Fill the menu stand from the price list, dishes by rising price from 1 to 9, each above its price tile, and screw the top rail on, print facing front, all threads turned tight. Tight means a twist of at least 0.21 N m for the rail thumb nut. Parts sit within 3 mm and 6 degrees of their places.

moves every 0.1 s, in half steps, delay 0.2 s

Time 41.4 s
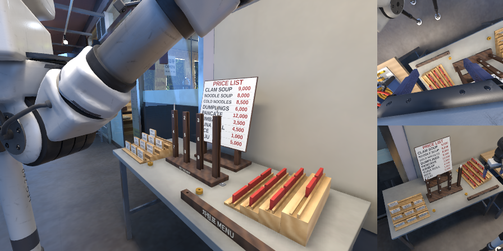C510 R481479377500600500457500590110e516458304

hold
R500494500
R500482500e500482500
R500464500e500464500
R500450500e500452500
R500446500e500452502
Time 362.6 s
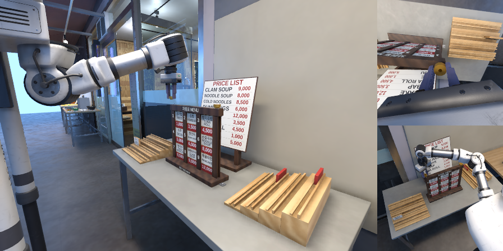C510 R480505499499600500414499551028e489461408

R516504526503484497500
hold
hold
hold
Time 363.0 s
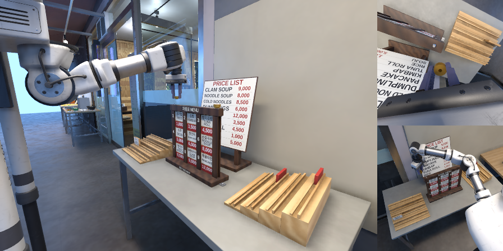C510 R485506509500600500406500533028e484464420

hold
hold
R500502500
hold
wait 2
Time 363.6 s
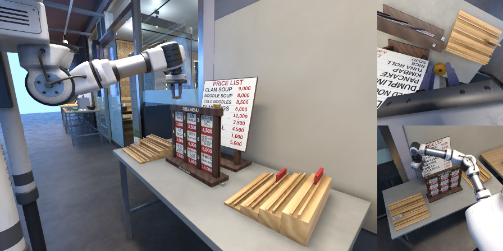C510 R485506509500600500406500533028e484464420

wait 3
R495500485
R491502467
R486502447
R483502441
R486510454
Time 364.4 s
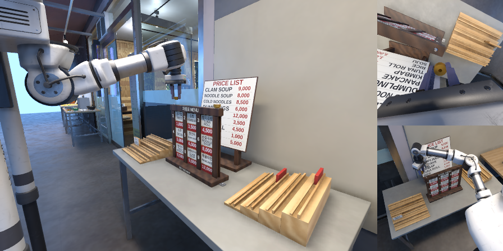C510 R484507505501600501406500533028e486464417

R492518473498500501500
R496520491
R500516498
R502514500
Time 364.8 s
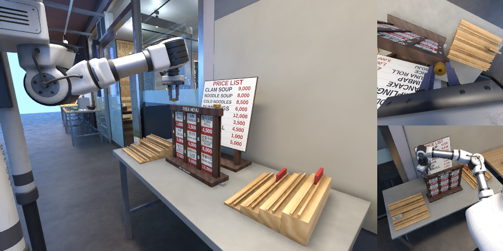C510 R482509497500600500406500533028e490464408

R500512500500508500500
R500508500500548500500
R500502500500592500500
R500500500502620500500
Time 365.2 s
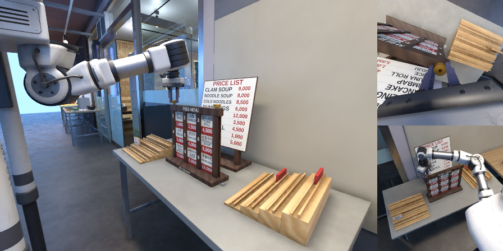C510 R482511496500600500407500537027e490465408

R500500500502626500500
R500500500501626502500
R500500500501626502500e489468495
R500500500501626502500e493482494
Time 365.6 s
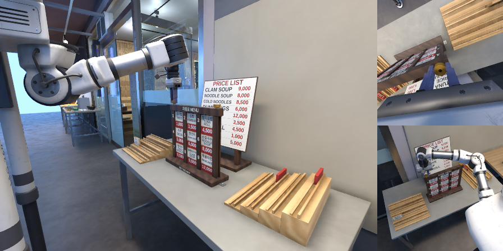C510 R482512497501600500462501593027e489462407

R500500498502626500500e501500496
R500500498504626501500
R500500498504628501500e503502495
R500500498504628501500e503504495
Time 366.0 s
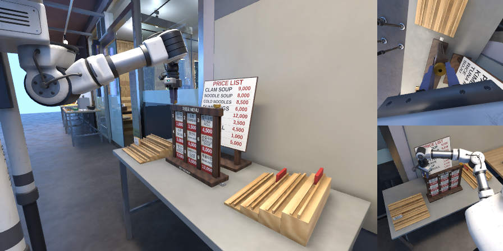C510 R482512497501600499537501593027e488459408

R501500496502626500500
R499500496502626500500e501498494
R499500496502626500500e503504495
R499500496502626500500
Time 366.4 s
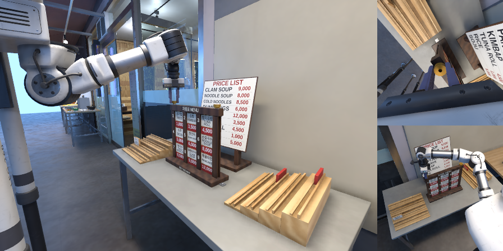C510 R482512497500600499598500521027e488459408

R499500496502626500500e503504497
R499500496501626502500
R497500495501626502500e500496500
R497500497501626502500e502504499
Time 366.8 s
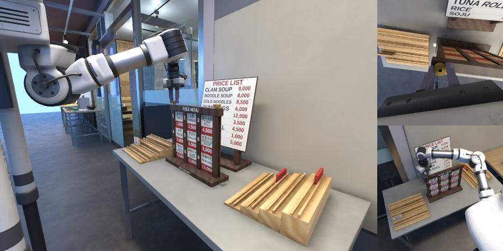C510 R482512497500600500579500438027e488458407

R497500497501626502500
R497498497501626502500e499496498
R497496497501626502500e503506497
R496492499503626503500
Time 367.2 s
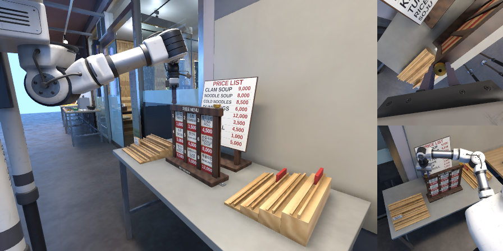C510 R482512497501600499504499400027e488458407

R496490499503618503500
R496488499504578501500
R498488500504534501500
hold
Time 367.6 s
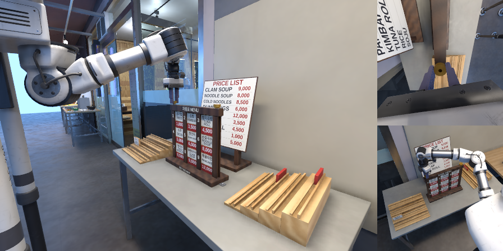C510 R482512497500600499435499424027e487457407

hold
R498488500502498500511
hold
hold
hold
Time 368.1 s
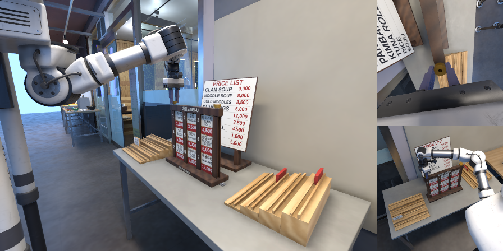C510 R482512497500600499424499435027e487456407

R498494500
hold
R500504500500492500500
R500502498500454500500
